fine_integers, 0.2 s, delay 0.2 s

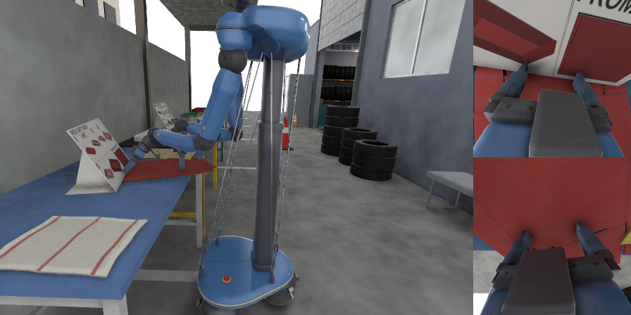R 346 -112 816, 1 1 -100, 19 -98 0, 94. L 604 -1 831, 63 12 -76, 19 -98 0, 94. Base. Camera 91 1254 1232, -4 -97 -26, -100 3 3
34629,-11180,81551,-31229,-3010,-153,9374,60372,-138,83065,-28764,-2753,-10514,9379,0,0,0

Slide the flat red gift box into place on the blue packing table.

34666,-11177,81028,-31236,-3009,-58,9400,60939,-120,82945,-28792,-2715,-10500,9374,4,-2,1
